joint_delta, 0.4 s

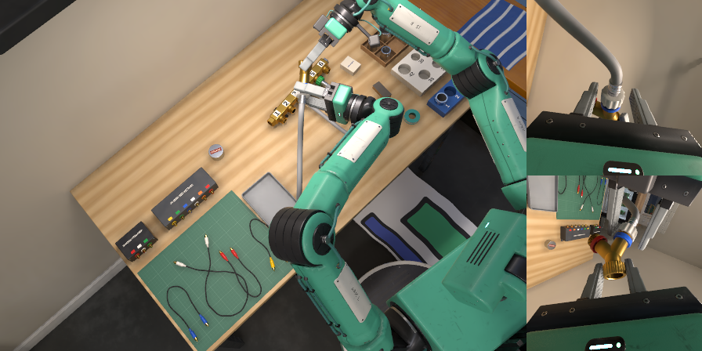R joints 101 19 -60 58 -52 81 -161, 687 -3 1363, -7 88 -47, -48 38 79, 33. L joints 142 6 -118 100 -119 97 -153, 638 46 1348, 86 49 -10, 5 12 99, 50. Torso joints 616. Camera 150 370 2332, 35 -12 -93, -57 -82 -11

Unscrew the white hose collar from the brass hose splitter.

R499501501502501498502467 L509470455520447521519476
